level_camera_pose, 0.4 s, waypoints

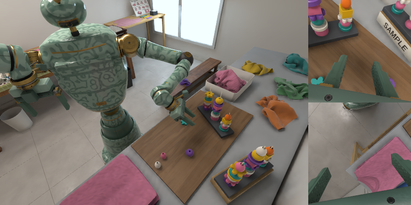R -426 363 386, 0 100 0, 98 0 22, 110. L 139 579 476, 72 67 -17, -23 0 -97, 45. Base. Camera 733, -6 68 73, 100 9 0
R393591346500600500598500522110 L535645369572567483477500403045 B500500500

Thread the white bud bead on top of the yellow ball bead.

L507655345570567475467499406045
